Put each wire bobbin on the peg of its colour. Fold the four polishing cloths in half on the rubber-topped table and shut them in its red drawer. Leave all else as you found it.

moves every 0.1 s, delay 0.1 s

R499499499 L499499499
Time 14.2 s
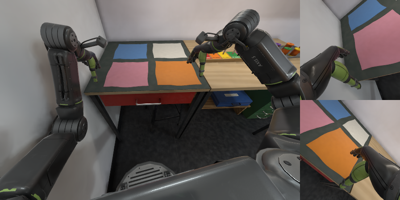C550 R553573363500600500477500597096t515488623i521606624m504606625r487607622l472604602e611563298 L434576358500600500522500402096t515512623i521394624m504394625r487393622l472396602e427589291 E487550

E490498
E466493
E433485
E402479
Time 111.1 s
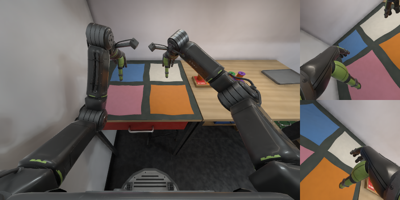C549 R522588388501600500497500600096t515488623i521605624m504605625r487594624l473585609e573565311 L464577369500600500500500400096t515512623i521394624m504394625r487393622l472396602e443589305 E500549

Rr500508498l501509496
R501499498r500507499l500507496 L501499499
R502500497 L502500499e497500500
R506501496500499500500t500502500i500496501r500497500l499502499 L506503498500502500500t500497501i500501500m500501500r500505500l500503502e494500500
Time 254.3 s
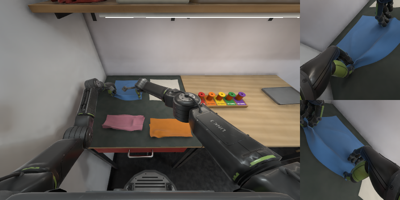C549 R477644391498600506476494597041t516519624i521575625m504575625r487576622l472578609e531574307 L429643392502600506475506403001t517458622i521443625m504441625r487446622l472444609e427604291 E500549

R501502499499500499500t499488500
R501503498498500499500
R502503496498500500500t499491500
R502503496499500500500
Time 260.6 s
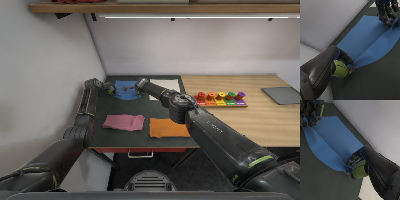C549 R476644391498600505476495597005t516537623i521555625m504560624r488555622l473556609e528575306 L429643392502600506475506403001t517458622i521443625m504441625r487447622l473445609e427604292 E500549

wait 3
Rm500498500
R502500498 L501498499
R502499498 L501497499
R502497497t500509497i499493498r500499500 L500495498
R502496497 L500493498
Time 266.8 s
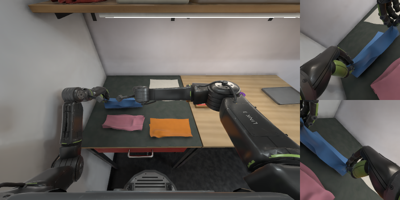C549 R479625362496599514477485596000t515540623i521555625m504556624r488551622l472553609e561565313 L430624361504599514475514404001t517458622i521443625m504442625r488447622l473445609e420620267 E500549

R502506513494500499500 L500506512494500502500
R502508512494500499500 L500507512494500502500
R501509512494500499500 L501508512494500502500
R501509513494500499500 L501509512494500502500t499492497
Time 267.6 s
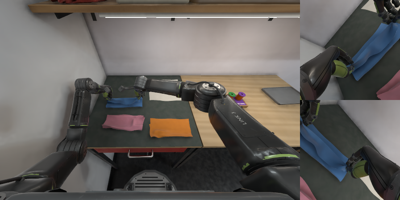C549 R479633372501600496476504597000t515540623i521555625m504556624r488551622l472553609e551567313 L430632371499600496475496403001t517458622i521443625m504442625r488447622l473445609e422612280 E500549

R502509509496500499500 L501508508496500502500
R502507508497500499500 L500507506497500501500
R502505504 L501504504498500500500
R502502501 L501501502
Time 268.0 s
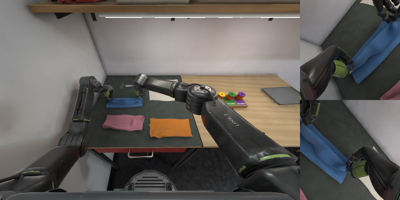C549 R479637376502599489476511596000t515540623i521555625m504556624r488551622l472553609e544569312 L430636375497599489475489404001t517458622i521443625m504442625r488447622l473445609e423609285 E500549

R502500500500500500500
hold
hold
L500499499
hold
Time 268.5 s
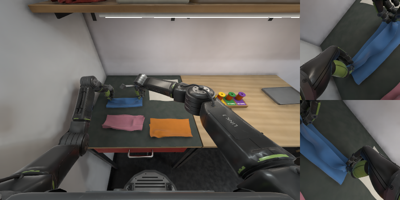C549 R479638377502599489476511596000t515540623i521555625m504556624r488551622l472553609e543569311 L430637376497599489475488404001t517458622i521443625m504442625r488447622l473445609e423608286 E500549

Rt501506498i500494498r500501500l500502500 Lt499495499i500504499r500499499l500499500
R502498498t500497501i500502500m500504501r500508500l499508500 Lt498504501i500498500m500498500r500494500l500494500
R502497498t500492502i500507500m500506501r500507499l500508500 L501497498t498510502i500495500m500496500r500492499
R502496498t500490502i500509500m500507501r500508500l500507500 L501496498t498512502i500494500m500494500r500492500l499491500
R500496497t500489501i500511500m500507501r500509500l500509500 L501496498t499512501i500492500m500493500r500491500l500493500
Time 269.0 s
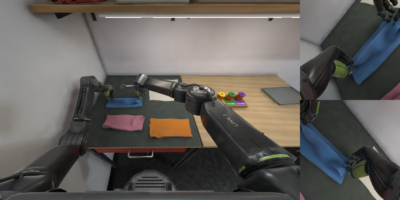C549 R479638377503599489476511596008t515536624i521558625m504561625r488558621l472560609e543569311 L430637376497599489475488404009t515464624i521440625m504440625r488441621l473440609e423608286 E500549

R500495497t500494500i500506500m500504500l500507500 L501495498t500507500l500492500
R500494497t500492500i500507500m500507500r500510500l501509500 L501494497t500508500i500493500m500493500r500492500l500491500
R501493496t500495500i500504500m500504500r500506500l500506500 L501493497t500505500
R501491496t500493500i500507500m500507500r500507500l500508500 L502491497t500507500i500494500m500493500r500493500l500493500
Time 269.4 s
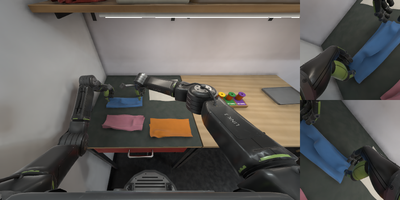C549 R479636376502599489476511596027t515526624i521568625m504568625r488568621l473569609e544568312 L430635375497599489475488404027t515474624i521432625m504432625r487432622l472430609e423608286 E500549

R501490496i500504500m500504500l500505500 L502489497i500495500l500495500
R501488497t500495500i500505500m500505500r500505500l500505500 L501488497t500505500i500495500m500495500r500495500l500495500
R501486497t500495500i500504500m500505500r500505500l500504500 L501486496t500505500i500495500m500495500r500495500l500495500
R501484496i500504500l500504500 L501484497
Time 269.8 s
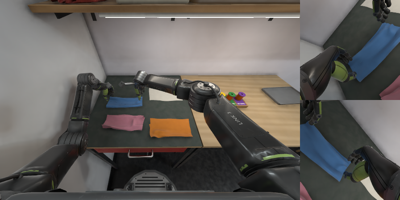C549 R479632375502599489476511596037t515521624i521573625m504573625r487574621l473576609e546566312 L430632374497599489475488404039t515480624i521426625m504426625r487426622l472424609e422608286 E500549

R501483496t500497500 L501483497
R501483497 L501483497
R501486496 L501485497
R501490497 L501490498
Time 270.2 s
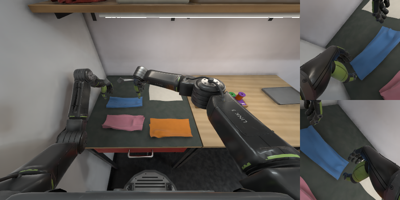C549 R479625374503599489476511596045t515517624i521577625m504577625r487577621l473580609e548562313 L430624373497599489475489404046t515483624i521423625m504422625r487422622l472420609e421606288 E500549

R501493498 L501494498
hold
hold
R501499499 L501498499
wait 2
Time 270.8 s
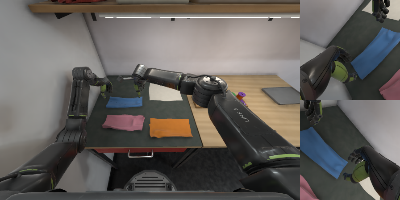C549 R479623374503599489476511596045t515517624i521577625m504577625r487577621l473580609e548561313 L430622373497599489475488404046t515483624i521423625m504422625r487422622l472420609e421605288 E500549

hold
R501500498 L501500499
R501501498501500500500t500502500i500499500r500498500l500498500 L501501499501500500500t500498500i500499500r500503500l500502500
R500504497503500500500t500506500i500497500m500499500 L501503498502500500500t501494500i500502500m500501500
R499506496504500501500t500505500i500495500m500495500r500496500l500497500 L500505498504500500500t500495500i500504500m500505500r500504500l500504500
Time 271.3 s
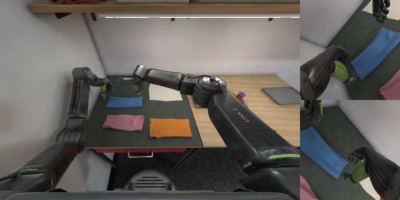C549 R479624374503599490476510597044t515517624i521577625m504577625r487577621l473579609e548561313 L430623373497599490475489404045t515482624i521423625m504422625r487423622l472421609e421606288 E500549

R499507495504500501500i500498500m500498500l500497500 L500508498505500499500t500497500r500503500l500504500e504509492
R500508494504500501500t500503500i500496500m500496500r500496500l500496500 L501508498505500499500t500497500i500504500m500505500r500505500l500504500
R499509494505500502500t500501500i500499500m500499500r500496500l500496500 L501509498504500499500i500504500m500504500l500504500
R499509495505500502500t500506499i500496500m500498500r500495500l500495500 L501509498505500499500t500496500i500504500m500505500r500505500l500505500
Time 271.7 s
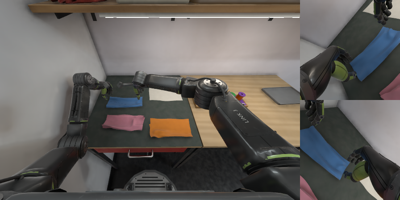C549 R478627372501600495476505597037t515522624i521573625m504574625r487573621l473575609e550563313 L430626373498600496475495403036t515478624i521427625m504427625r487427622l472425609e422610284 E500549

R499509494505500501500t500504500i500495500m500495500r500496500l500496500 L501508498505500499500t500496500i500504500m500505500
R498509494505500501500i500495500r500496500l500495500 L501509498505500499500t500496500i500504500m500505500r500505500l500505500
R498509495505500501500t500502501i500495500m500495500r500496500l500496500 L501509498505500499500t500496500i500504500m500504500
R499509495505500501500t500503500i500495500m500495500r500496500l500495500 L501509498505500499500t500496500i500504500m500505500r500505500l500505500
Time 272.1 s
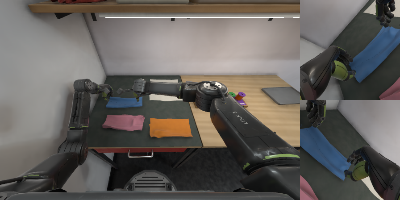C549 R477632371499600504476496597026t515526624i521567625m504568625r488567621l472569609e552566313 L430632373500600504475504403025t515473624i521433625m504434625r487433622l472431609e422613279 E500549

R499509494504500501500t500504500i500495500m500495500r500496500l500496500 L500508498504500499500t500496500i500504500
R500508495503500501500t500502500i500499500m500498500 L500508498504500499500i500504500
R500507497503500501500t500505499i500498499 L501507499t500497499i500501500
R500507498t500502500i500499500m500498500 L501507499t500493498i500503499m500502499
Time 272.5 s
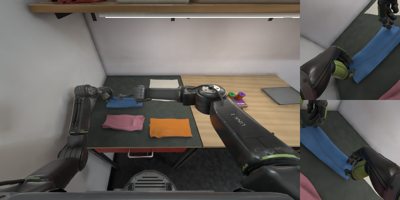C549 R476636369498600510476490597019t515530624i521563625m504564625r488563621l472565609e552569312 L430636373502599510475510404017t516469624i521437625m504438625r488437622l472435609e423616275 E500549

R500506498t500504499i500497500 L501506499501500500500t500498500i500501500m500501500
R501505499t500508498i500495499m500497499 L501506499t500494499i500503500m500502500
R501505499t499500500i500501500m500499500 L501505499t501491497i500504499m500503499
R501506499i500502500 L501505499t499503501i500499501m500499501
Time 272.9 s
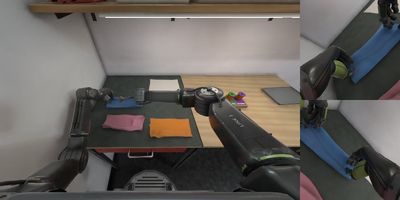C549 R476640369497599511476489596009t515536623i521559625m504562625r488563621l472564609e552571312 L430639373502599511475511404009t516464623i521439625m504439625r488437622l472435609e423617273 E500549

R501506499 L501505499i500498501m500498501
R501506499 L501506499
R501505499 L501505499m500499500
R501504498t500498501 L501504499t500501500
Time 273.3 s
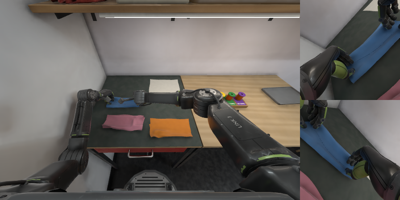C549 R476643369497599511476489597013t515534624i521562625m504562625r488563621l472564609e551573311 L430642373502599511475511404014t515467624i521439626m504438626r488437622l472435609e423618273 E500549

R501503498 L501502499
Rt500496501
L501501499
R502501500t499495501
Lt501501501
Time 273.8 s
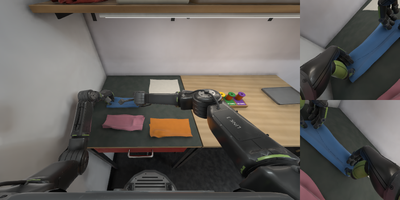C549 R476644369497599511476489596013t516534624i521562625m504562625r488562621l472564609e551574311 L430643373502599511475511404014t515467624i521439626m504438626r488437622l472435609e423618273 E500549

hold
Rt498495501 Lt501502501
L501502499499500500500t501502500
R502502499499500500500t498492501i500502500m500502500r500502500l500502500 L501502499498500500500t501504500i500498500m500498500r500498500l500498500
Rt498491501 L501502499t501505500
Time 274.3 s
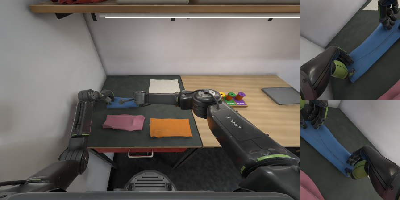C549 R475644370497599510476489596013t516533624i521562625m504562625r488562621l472564609e551574311 L430643373502599510475510404014t515468624i521438626m504438625r488437622l472435609e423618273 E500549

R502502499499500499500t498488501i500504500m500504500r500504500l500504500 L501502499498500500500t501507500i500496500m500496500r500497500l500497500
R502501499498500499500t498488501 Lt501507500
Rt497486501i500504500m500505500r500504500l500504500 L501501499499500501500t501510501i500496500m500495500r500496500l501496500
R502501498499500500500t497486501 L501501498499500501500t501510501i500497500
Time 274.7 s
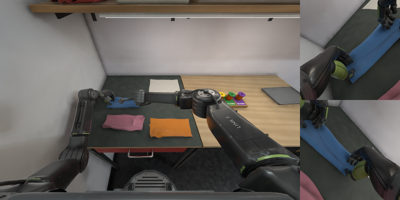C549 R476644370498600508476492597021t516530624i521566625m504565625r488566621l472568609e550573311 L430643373502600508475508403020t515470623i521435625m504435625r487434622l472432609e423617274 E500549

Rt498484501i500504500m500504500r500504500l500504500 Lt501512501i500495500m501494500r500496500l500496500
R502501498499500500500t498485501 L501501498499500500500t501512501i500495500m501495500
Rt498484501i500504500m500504500r500504500l500504500 Lt501514501i500494500m501493500r500496500l500496500
R501502498499500499500t498486501 L500501498498500500500t501513501i500497500m500497500
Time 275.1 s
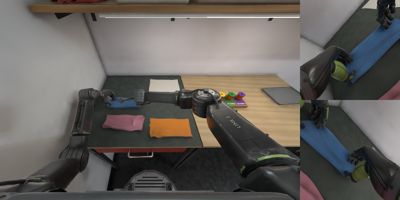C549 R476644369498600507476493597032t515523624i521570625m504569625r488570621l472572609e550573311 L430643373501600507475507403032t516476623i521430625m505429625r487430622l472428609e423617274 E500549

Rt499485500i500504500m500504500r500504500l500504500 Lt500514501i500497500m499498500r500496500l500496500
R502502498 Li500499500
R502502497499500500500t500484500i500504500m500505500r500504500l500503500 Lt499511501i500497500m500498500r500496500l500496500
Ri500502500l500502500
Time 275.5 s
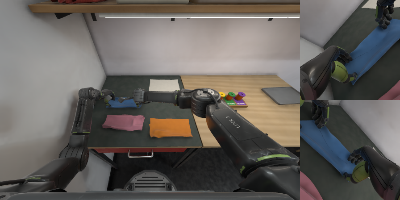C549 R475644370498600506476494597041t515517624i521574625m504573625r488574621l472576609e549573311 L430643373501600506475506403042t517483624i521426625m504426625r487426622l472424609e423617275 E500549

R502502498t499486500i500503500m500506500r500504500l500504500 L500502498499500500500t498511500i500496500m500496500r500496500l500496500
Rm500505501 Lt498509500
Rt498485500i500504500m500507501r500504500l500504500 Lt498510500i500496500m500496500r500496500l500496500
Rm500502500
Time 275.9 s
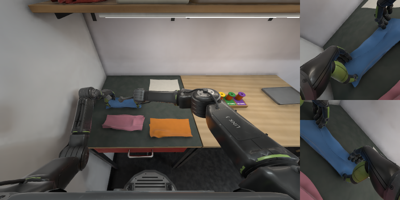C549 R475644370498600506476494597049t516514624i521577625m504578625r488578621l472580610e549573311 L430643373501600505475505403050t516488624i521423625m504423625r487422622l472420609e423616275 E500549

R502502497499500500500m500501500 L500502497499500501500t498508500
Rt498493500i500499500r500497500l500497500 Lt498506499
Rt499505500i500496500m500499500r500494500l500494500 L500502498500500500500t498503500i500501500r500504500l500503500
Rt500512499i500493500m500497500 Lt499493500i500504500m500502500r500506500l500506500
